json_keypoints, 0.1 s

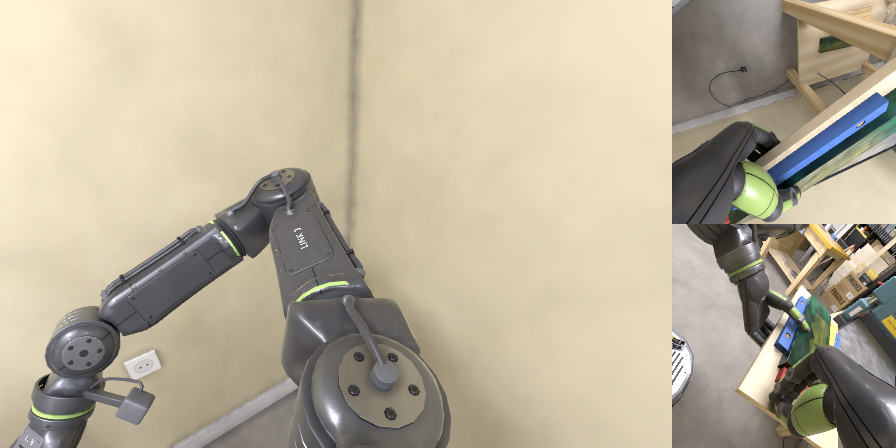R 386 -193 932, 1 0 -100, 27 96 1, 0, tips 13 43 121, 24 48 124, 4 50 126, -10 41 60, -22 40 54. L 417 -55 924, 96 -26 10, -10 2 99, 30, tips 16 -28 124, 21 -73 126, 4 -73 126, -13 -73 122, -28 -70 110. Base. Head -80 30. Camera 39 -92 1435, 15 -85 -50, -98 -17 0
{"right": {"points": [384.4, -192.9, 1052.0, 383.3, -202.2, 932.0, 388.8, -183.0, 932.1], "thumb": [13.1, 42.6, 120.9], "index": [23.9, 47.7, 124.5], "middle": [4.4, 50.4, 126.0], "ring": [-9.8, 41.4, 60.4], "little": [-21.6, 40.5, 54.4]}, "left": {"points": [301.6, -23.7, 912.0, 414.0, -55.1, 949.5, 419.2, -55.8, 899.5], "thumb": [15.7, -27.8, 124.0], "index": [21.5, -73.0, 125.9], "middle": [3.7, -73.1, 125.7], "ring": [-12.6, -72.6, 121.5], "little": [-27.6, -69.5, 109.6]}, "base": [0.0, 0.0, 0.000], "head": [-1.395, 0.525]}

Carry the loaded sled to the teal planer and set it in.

{"right": {"points": [384.0, -192.2, 1050.8, 382.8, -201.7, 930.8, 388.2, -182.5, 930.8], "thumb": [13.1, 41.2, 121.4], "index": [24.1, 48.2, 124.7], "middle": [4.3, 51.2, 126.2], "ring": [-9.9, 41.5, 59.9], "little": [-20.9, 40.4, 53.7]}, "left": {"points": [302.6, -23.6, 913.2, 415.4, -54.7, 945.3, 419.6, -55.5, 910.3], "thumb": [15.7, -58.7, 111.1], "index": [20.5, -47.2, 119.0], "middle": [4.6, -58.1, 120.8], "ring": [-12.3, -68.5, 120.6], "little": [-27.5, -67.1, 109.5]}, "base": [2.5, 5.3, -0.012]}
